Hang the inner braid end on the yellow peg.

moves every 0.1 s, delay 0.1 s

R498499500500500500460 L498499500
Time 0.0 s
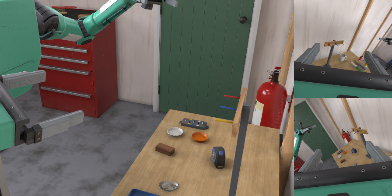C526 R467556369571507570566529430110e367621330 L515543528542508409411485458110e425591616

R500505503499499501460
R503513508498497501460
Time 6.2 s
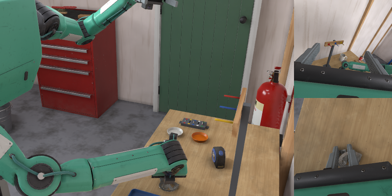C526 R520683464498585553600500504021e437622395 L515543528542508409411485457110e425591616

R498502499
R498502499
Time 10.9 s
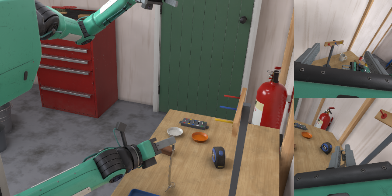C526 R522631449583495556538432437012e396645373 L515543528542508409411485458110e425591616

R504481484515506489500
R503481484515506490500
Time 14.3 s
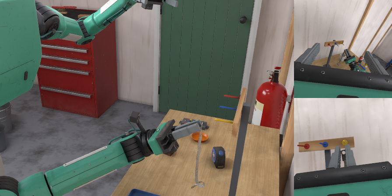C526 R537603424581448473464493407012e409645400 L515543528542508409411485458110e425591616

hold
hold
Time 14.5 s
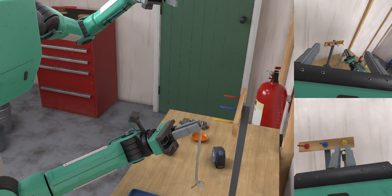C526 R537603424581447473464493407012e409645400 L515543528542508409411485458110e425591616

hold
R499495499
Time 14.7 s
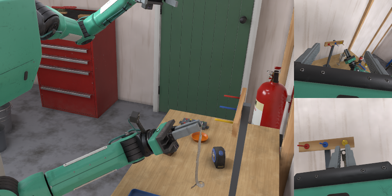C526 R537603424581447473464493407012e409645400 L515543528542508409411485458110e425591616

R501490498
R503485497
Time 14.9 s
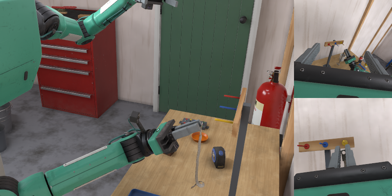C526 R537602424581448473464493407012e409645400 L515543528542508409411485458110e425591616

R505483497
R506484497
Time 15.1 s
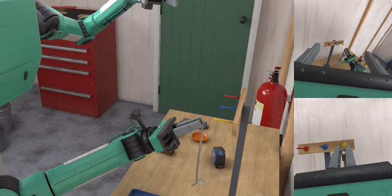C526 R538599424581447473464493407012e411644401 L515543528542508409411485458110e425591616

R506488496
R506492496
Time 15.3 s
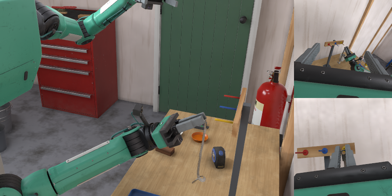C526 R540596423581447473464493407012e412643401 L515543528542508409411485458110e425591616

R506494496
R505496497
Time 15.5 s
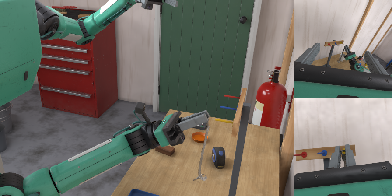C526 R541595423581447473464493407012e414642401 L515543528542508409411485457110e425591616

R505499497
R506500497
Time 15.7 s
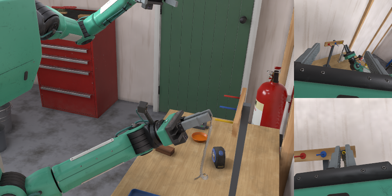C526 R543594422581447473464493407012e415642401 L515543528542508409411485457110e425591616

R506499496
R507498495
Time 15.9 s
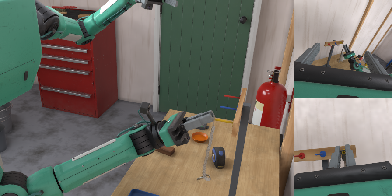C526 R545594422581447473464493407012e416641400 L515543528542508409411485457110e425591616

R509499495
R510499495
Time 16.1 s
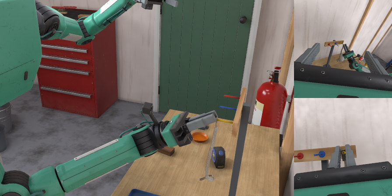C526 R547594421581447473464493407012e418639400 L515543528542508409411485457110e425591616

R510499495
R508499495
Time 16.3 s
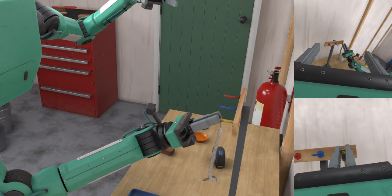C526 R549594420580447473464493407012e420638399 L515543528542508409411485457110e425591616

R506499496
hold
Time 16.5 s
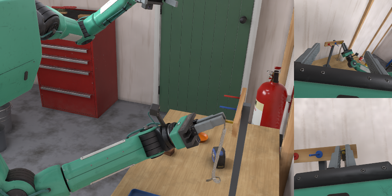C526 R551595419581447473464493407012e422637399 L515543528542508409411485457110e425591616

hold
hold
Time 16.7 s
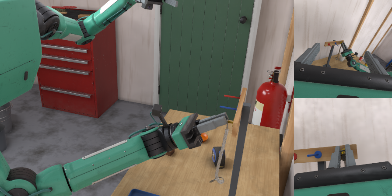C526 R552594419581447473464493407012e422637399 L515543528542508409411485457110e425591616

hold
hold
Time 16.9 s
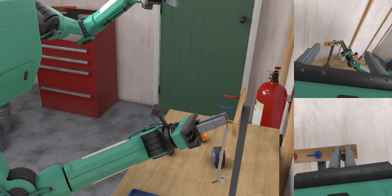C526 R552594419581447473464493407012e422637399 L515543528542508409411485458110e425591616

hold
hold
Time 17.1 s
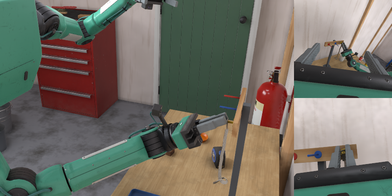C526 R552594419581447473464493407012e422637399 L515543528542508409411485458110e425591616

hold
hold
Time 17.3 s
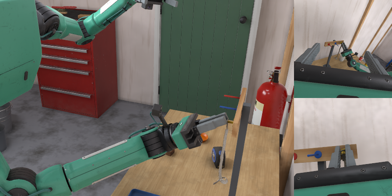C526 R552595419581447473464493407012e422637399 L515543528542508409411485458110e425591616

hold
hold
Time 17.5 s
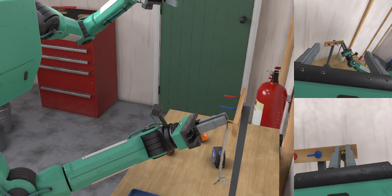C526 R552595419581447473464493407012e422637399 L515543528542508409411485458110e425591616

hold
R498499499500500500524
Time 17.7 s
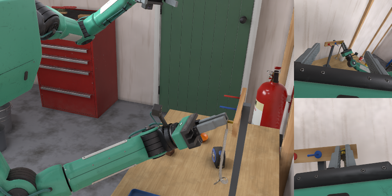C526 R552595419581447473464493407012e422637399 L515543528542508409411485458110e425591616

hold
hold
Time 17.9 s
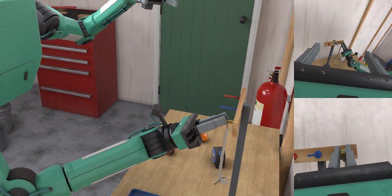C526 R552595419581448473464493407035e422637399 L515543528542508409411485458110e425591616

hold
R496500501
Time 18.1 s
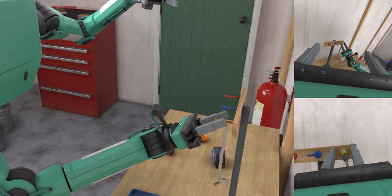C526 R552595419581448473464493407036e422637399 L515543528542508409411485458110e425591616

R490501503
R482503506
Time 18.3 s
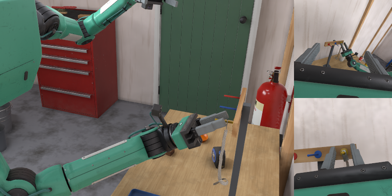C526 R551595419581448473464493407036e420638399 L515543528542508409411485458110e425591616

R473504509
R465506512500500500540
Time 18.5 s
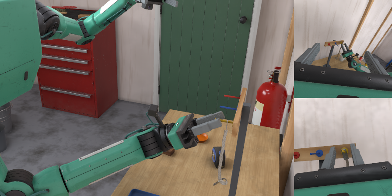C526 R547596421581448473464493407036e416641400 L515543528542508409411485458110e425591616

R459507514500500499540e469519509
R460508514500500499540e469517509
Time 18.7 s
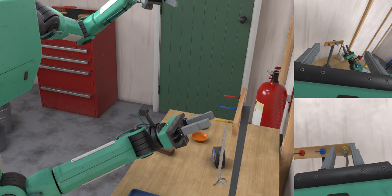C526 R539597423581448473464492407048e409645401 L515543528542508409411485458110e425591616

R465507512500500499540e474513505
R473505509500500500532e481509503
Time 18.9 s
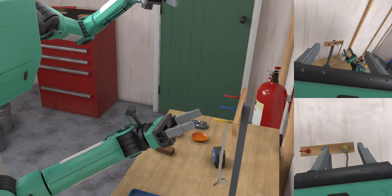C526 R531599427581448473464493407088e403648403 L515543528542507409411485458110e425591616

R482503506
R489501504
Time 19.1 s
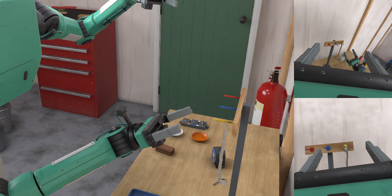C526 R526600428581448473464493407110e399650403 L515543528542508409411485458110e425591616

hold
hold
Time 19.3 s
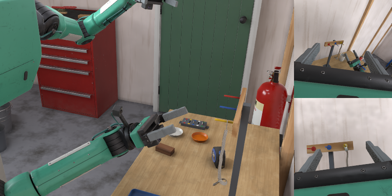C526 R524601429581448473464493407110e398650403 L515543528542508409411485458110e425591616

hold
hold
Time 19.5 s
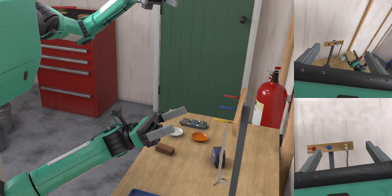C526 R524601429581448473464493407110e398650403 L515543528542508409411485458110e425591616

hold
hold
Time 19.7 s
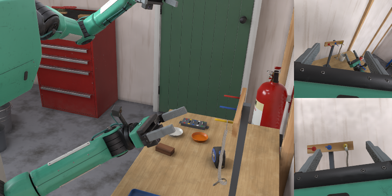C526 R524601429581448473464493407110e398650403 L515543528542508409411485458110e425591616

hold
hold
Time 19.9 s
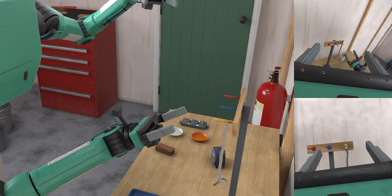C526 R524601429581448473464493407110e398650403 L515543528542508409411485458110e425591616

hold
hold
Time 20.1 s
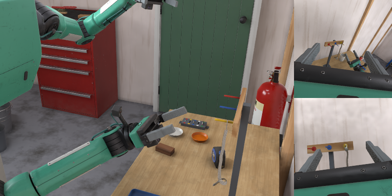C526 R524601429581448473464493407110e398650403 L515543528542508409411485458110e425591616

hold
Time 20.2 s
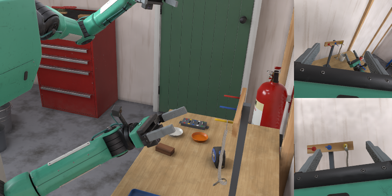C526 R524601429581448473464493407110e398650403 L515543528542508409411485458110e425591616

hold
hold
hold
hold
hold
R498499499
done
